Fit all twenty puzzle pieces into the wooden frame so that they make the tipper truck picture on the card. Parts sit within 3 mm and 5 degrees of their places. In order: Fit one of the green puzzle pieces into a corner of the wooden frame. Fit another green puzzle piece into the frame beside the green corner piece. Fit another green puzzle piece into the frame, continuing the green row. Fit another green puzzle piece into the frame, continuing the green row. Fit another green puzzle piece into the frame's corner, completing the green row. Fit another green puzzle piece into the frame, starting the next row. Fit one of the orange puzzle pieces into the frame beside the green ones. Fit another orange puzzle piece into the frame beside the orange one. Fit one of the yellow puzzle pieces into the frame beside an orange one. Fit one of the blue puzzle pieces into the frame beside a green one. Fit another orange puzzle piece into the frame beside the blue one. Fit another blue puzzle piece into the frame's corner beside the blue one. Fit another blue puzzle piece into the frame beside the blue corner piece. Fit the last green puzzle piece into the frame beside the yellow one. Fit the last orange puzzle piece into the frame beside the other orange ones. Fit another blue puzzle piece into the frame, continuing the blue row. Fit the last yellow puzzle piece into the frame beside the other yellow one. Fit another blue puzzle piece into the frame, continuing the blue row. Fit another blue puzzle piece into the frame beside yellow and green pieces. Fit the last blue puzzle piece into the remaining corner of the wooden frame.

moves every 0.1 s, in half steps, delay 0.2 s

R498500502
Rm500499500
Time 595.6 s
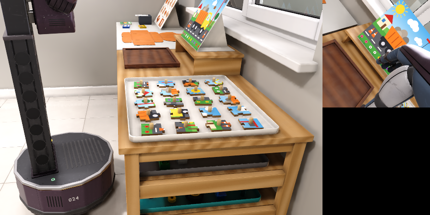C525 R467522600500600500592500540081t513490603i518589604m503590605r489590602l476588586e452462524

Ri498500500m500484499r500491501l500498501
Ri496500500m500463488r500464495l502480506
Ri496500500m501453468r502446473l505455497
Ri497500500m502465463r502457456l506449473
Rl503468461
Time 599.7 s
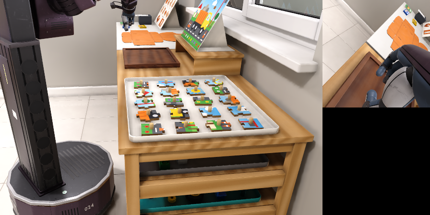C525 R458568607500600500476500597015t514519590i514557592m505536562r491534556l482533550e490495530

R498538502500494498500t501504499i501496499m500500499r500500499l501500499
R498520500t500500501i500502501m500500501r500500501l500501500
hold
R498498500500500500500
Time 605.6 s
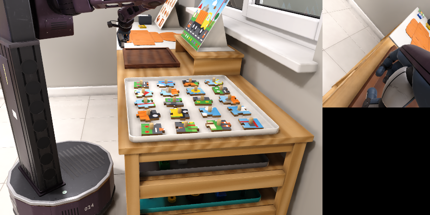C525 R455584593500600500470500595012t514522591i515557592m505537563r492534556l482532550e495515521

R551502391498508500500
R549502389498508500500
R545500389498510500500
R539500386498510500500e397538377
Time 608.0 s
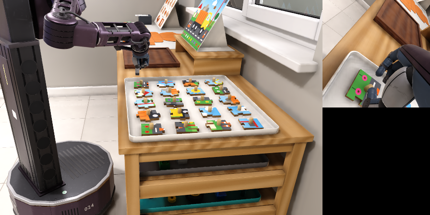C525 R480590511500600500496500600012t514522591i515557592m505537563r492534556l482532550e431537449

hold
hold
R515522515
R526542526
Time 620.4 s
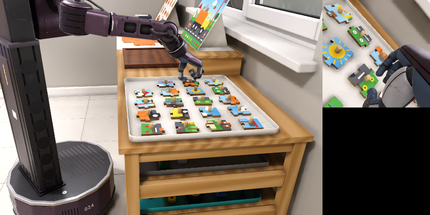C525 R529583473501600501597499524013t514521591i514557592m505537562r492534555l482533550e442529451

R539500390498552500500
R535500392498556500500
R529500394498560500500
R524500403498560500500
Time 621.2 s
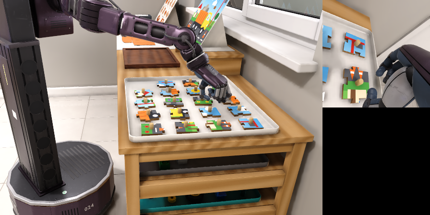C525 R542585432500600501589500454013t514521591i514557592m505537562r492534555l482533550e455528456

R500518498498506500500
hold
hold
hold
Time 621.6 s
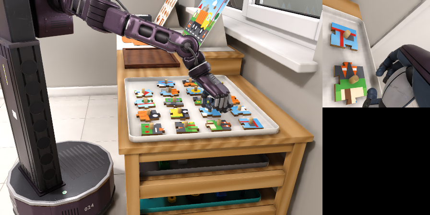C525 R542590428500600500583500445013t514521591i514557592m505537562r492534555l482533550e460528459

hold
hold
R500498506
hold
R498498506
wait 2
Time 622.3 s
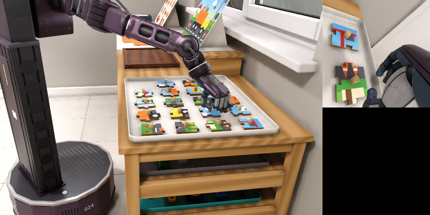C525 R542590429500600500583500445013t514521591i514557592m505537562r492534555l482533550e460528459

hold
R502480506
R505468508
R513478517
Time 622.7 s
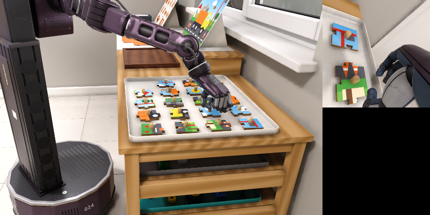C525 R542590429500600500583500445013t514521591i514557592m505537562r492534555l482533550e460528459

R519502523
R517520521
R507524510
R500516504
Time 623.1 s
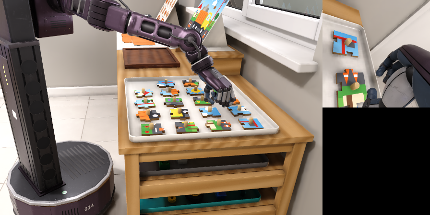C525 R545587431500600500583500445013t514521591i514557592m505537562r492534555l482533550e461527460

hold
hold
hold
hold
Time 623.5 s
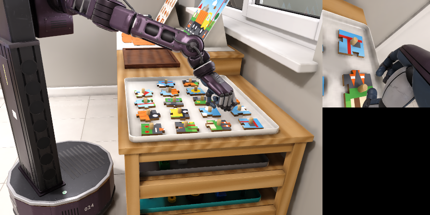C525 R546590432500600500583500445013t514521591i514557592m505537562r492534555l482533550e463527462

R496510506500500502500
R493522510t501502500i500499500
R493528510t501503499i501497499m500500499l500500499
R496528506t501505500i501495500m500500501l500500501
R498520504t500504500i500495500l500500501
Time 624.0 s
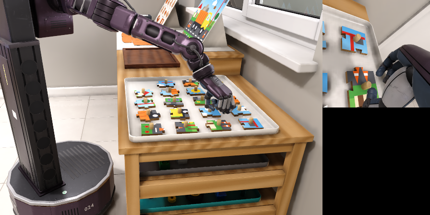C525 R545593433499600500583500445012t514522591i514557592m505537562r492534555l482533550e464527462

R498510504i500496500m500500501
Ri501495500
Rt500502500i501495500l500500499
Ri500495500
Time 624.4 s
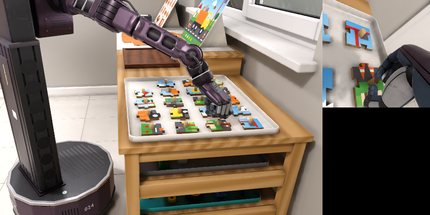C525 R545597433499600500583500445004t515527591i515551591m505537563r492534555l482533551e466528463

Rt500503500i500495500
Rt500504500i500495500
Rt500504500
Rt500505500
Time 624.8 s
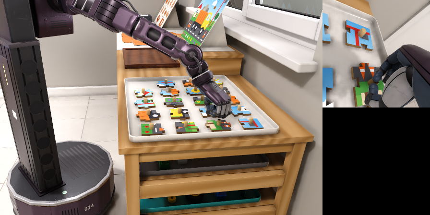C525 R545597433499600500583500445000t515529591i516545592m505537563r492534555l482533550e466528463

Rt500505500
Rt500505499
Rt501502498i501497498m500500499
Rt501502498m500500497r500500498l500500498
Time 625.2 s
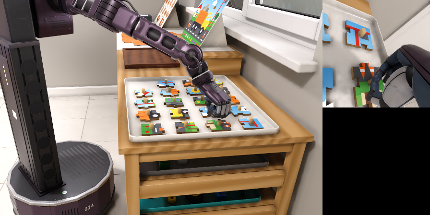C525 R545597433499600500583500445000t514534592i516543592m505537563r492534555l482533550e466528463

Ri501496498
Rm500500497r500500498
R498496502t500501499i500499499m500500499l501500499
R498494502t499496500i499505500m500500501r500500501l501500501
Rt499491500i498512500m500500503
R496496504t500489501i498513500m500500502
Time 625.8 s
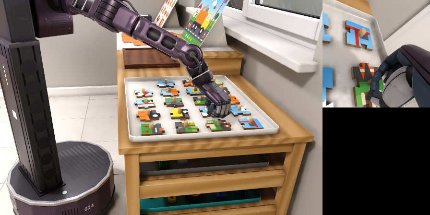C525 R545597433499600500583500445000t515533591i516542592m505537559r492534553l482533548e466528463

R496490504m500500502r499500502l500500501
R496476504t500496500l500500501
R498468504t500499499
R498468504
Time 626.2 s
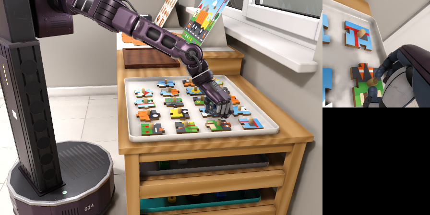C525 R545596433500600500583500445010t514523591i514555592m506537562r492534554l483533549e465528463

R498476504
hold
hold
hold
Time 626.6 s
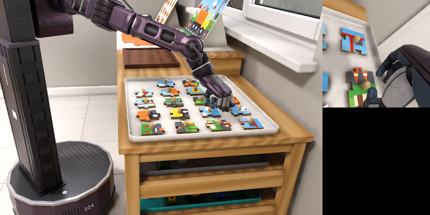C525 R545591433500600500583500445012t514522590i514556592m506537563r491534556l482533550e463527461

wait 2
R498508502500500498500
R498520502
R500526502t500503499i500497499m500500499r500500499l500500499
R500526502t500505500i500495500m499500500r501500500l500500501
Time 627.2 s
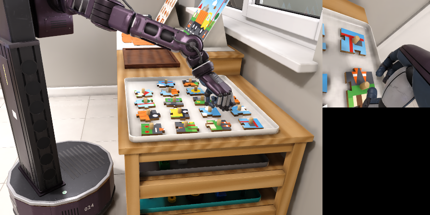C525 R545591433500600500583500445012t514522590i514556592m506537563r491534556l482533550e463527461

R498520502
R498510502i500496500l500500501
R498502504498500500500i500495500
Rt500501500i501495500m501500500r499500500
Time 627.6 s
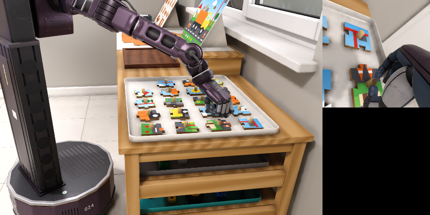C525 R545597433500600500583500445006t514526590i515553592m505536562r492534555l482533550e465528463

Rt500502500i501495500
Rt500497500i501495500
Rt500497500i500495500
Rt500501499i500499499l500500499
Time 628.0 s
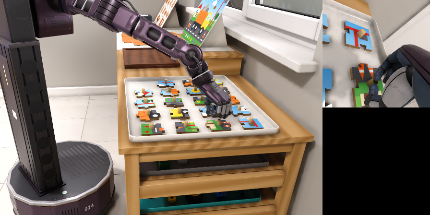C525 R546597433500600499583499445002t514528590i516548592m505536562r491534555l482533551e466528463

Rt500506498i500498497m500500498r500500498l500500498
R496492504t500505500i500498500m499500500r501500500l501500500
R496476504t500504501r500500501
R494460508502498500500t500504501r500500501l500500501
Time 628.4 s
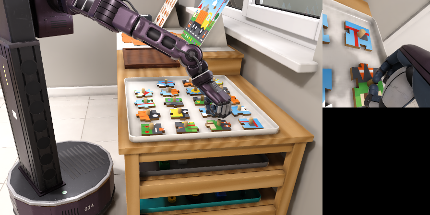C525 R546597433500600499583499445000t514528590i516544591m506536562r491534555l482533550e466528463

R491442519502494498500
R484436539500484498500t500505500
R470452570500470498500t500501499i500498498e436498464
R460476596500458500500t501502498i501496497m500500499r500500498l501500498e438504466
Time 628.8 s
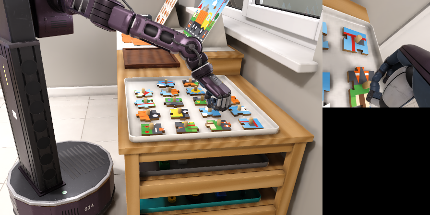C525 R545590434501600500584500446000t514533591i516543592m505536562r492534556l482533550e461527460

R457492610502452500500i501496498m500500498e447504475
R457500612502452500500m500500497r500500497l501500498e457504481
R457498616504450500500l500500498e463498486
R455502615502450502500m500500498r500500498e475498490
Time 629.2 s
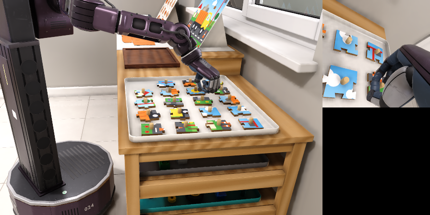C525 R538584450501600500595499469000t515533590i516542591m505536561r492534554l482533549e449527453

R455502615502450502500m500501498r500501498l500501499e478500493
R455502613504452502500l500501499e486498495
R455502613504452502500e494496498
R457502612504452502500e502498500
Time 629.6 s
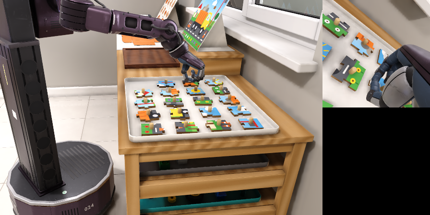C525 R529583473502600501600498502000t515533590i516542592m505536558r492534552l482533547e443526451

R457502614502450502500e510500503
R457502614502450500500i500498498
R455502613504452502500t500502499
R455502613504452502500
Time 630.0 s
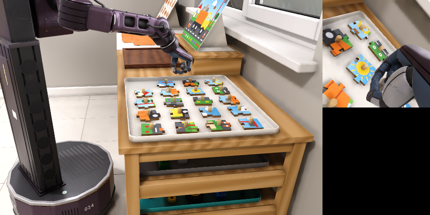C525 R520583494501600502594499535000t515533590i516542592m505537557r492535551l482534546e443526451

R457502612502452502500
R457502614502450502500e551502523
R457502614502450502500i500499499e556504528
R455500613502452502500e562500534
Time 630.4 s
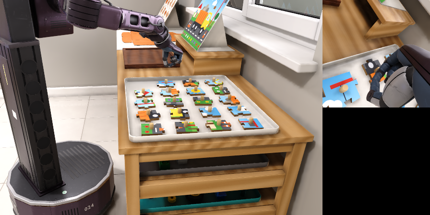C525 R512584516499600503577499564000t514533590i516542591m505537557r492535551l482534546e449524453

R455500611502452502500e567498542
R455500611502452500500
R457500610502452500500
R457500610500452502500
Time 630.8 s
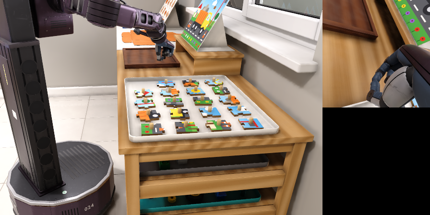C525 R503584539497600503551499586000t514533590i516542591m505537557r492535551l482534546e462525460

R457500610500452502500
R457500610500454502500
R455498609502454502500
R455498609502452502500e562496604
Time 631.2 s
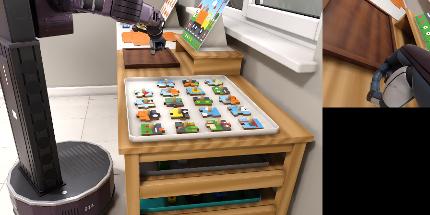C525 R494584561496600502519499598000t514533590i516543591m505537557r492535551l482534546e477524475

R455498609502452500500e553496612
R455500611500452500500e547494621
R455500609500452500500
R457498610502452500500
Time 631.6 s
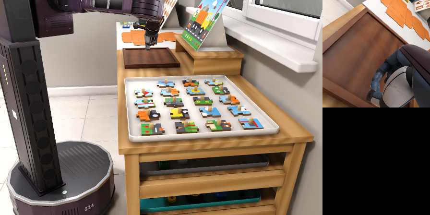C525 R485584583494600501486499599000t514533590i516543591m505537557r492535551l482534546e490523496

R455498609502452502500
R455500607500454502500
R455500607500454500500
R455500607502454500500e478518633
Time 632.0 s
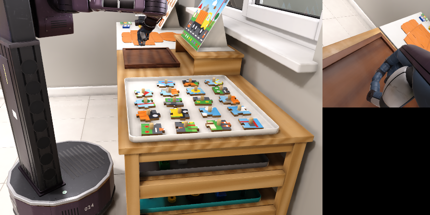C525 R476584605493600498454498589000t514533590i516543591m505537557r492535551l482534546e495525522

R457500604502456500500
R460500596500458500500
R465504582500464500500
R474510562500472500500
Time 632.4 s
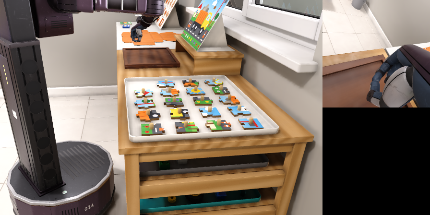C525 R468584626493600496428498569000t514533590i516543591m505537557r492535551l482534546e491529549

R484518539500482498500
R491520521500492498500
R496512508
R498504502
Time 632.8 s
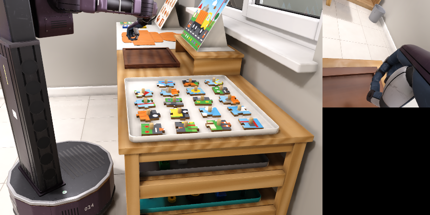C525 R462586640493600494415498553000t514533590i516543591m505537557r492535551l482534546e481534567

R498500500500500500500
hold
hold
hold
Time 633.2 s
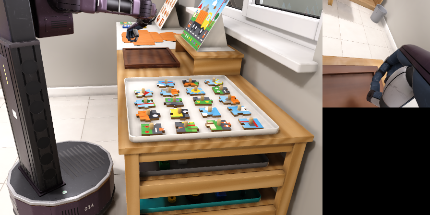C525 R462588641494600494415498552000t514533590i516543591m505537557r492535551l482534546e480535569

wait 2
R498500498
R498500496
hold
R498500500
hold
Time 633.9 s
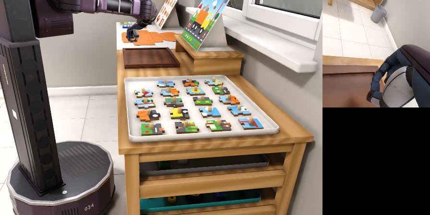C525 R462588640494600494415498552000t514533590i516543591m505537557r492535551l482534546e480535568

hold
R498490498502506498500t500500499i500501500m500500501r500500501
R497476492504514494500t500494501i499507501m500500502r500500502l500500501
R499470486505528490500t500489502i499513501r500500503e533464456
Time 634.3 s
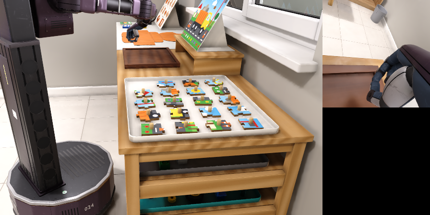C525 R462588640494600494415498552000t514533590i516543591m505537557r492535551l482534546e480535569

R497470480505542490500t500489501i498513500m500500502l500500501e538454442
R498476474504554492500t500493500m500500502l500500501e536446440
R496482470504560492500m500499503r500500501l500500501
R496484470502564492500i500501500l500500501
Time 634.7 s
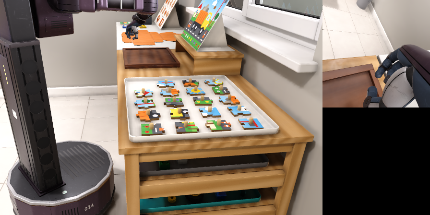C525 R462583637499600498429501570011t514523591i515555592m505537560r492535554l482534547e486529561

R494490470501566492500t500501500l500500501
R494492470501568492500i500499500r500499501
R494496472499566492500
R496496472499568492500l501499501
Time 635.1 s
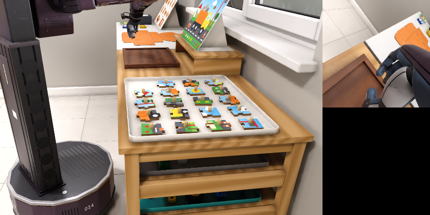C525 R462580631505600499466503594012t514522591i514557591m505536562r492535554l482534549e490515552

R500498474499568490500
R500498474497568490500
R498498474495568492500
R496500474494566494500e486492533
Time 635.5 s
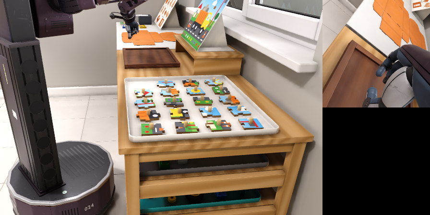C525 R462580625509599495511504599011t514523591i514557591m505536562r492534555l482533550e490511550

R496500476492562494500e473466546
R497500478490556493500e465446552
R497500482490548493500e459442552
R499498486490536493500e461450542
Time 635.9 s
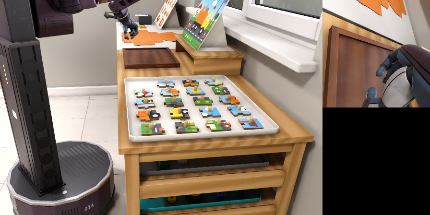C525 R462580619509599487553506584011t514523591i514557591m505536562r492534555l482533550e487509556

R499500490490526495500e464460536
R498498494492516498500e474474524
R498500498496508498500
hold
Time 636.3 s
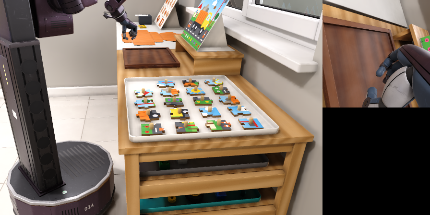C525 R462580616509597479572509569011t514523591i514557591m505536562r492534555l482533550e479499565

R498500500
hold
R500498496502496502500
R511498489514488507500
R523498477523476513500
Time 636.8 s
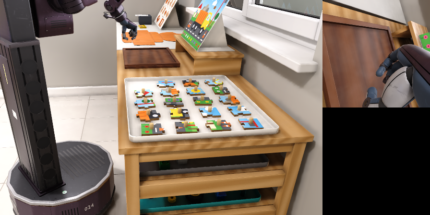C525 R462580616509597478573509568011t514523591i514557591m505536562r492534555l482533550e478498567

R536500464525464518500
R543500457525454520500e563534352
R551500451523446521500e555556327
R553500449521442523500e535558332
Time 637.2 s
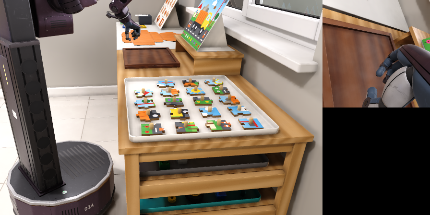C525 R466580613503599491561505579011t514523591i514557591m505536562r492534555l482533550e486499552

R549500457517450521500e514536369
R538498466513460519500
R532500474511466517500e495490452
R531498478511470517500e496506462
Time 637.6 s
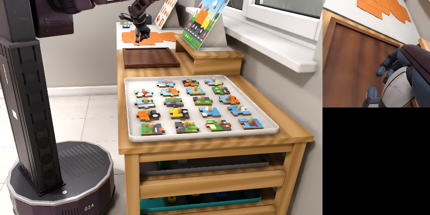C525 R476580603489599503528500596011t514523591i514557591m505536562r492534555l482533550e494509522

R531500480509474519500e501540460
R527500482509476521500e501564456
R521502481509476523500
R517502483508478527500
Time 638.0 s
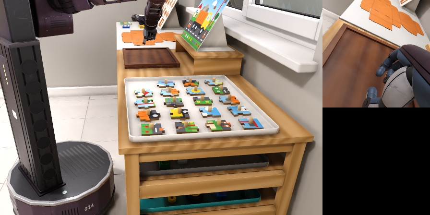C525 R483580599476597506508495600011t514523591i514557591m505536562r492534555l482533550e493511513

R511502491507484520500
R502500496
R498498500502498502500
hold
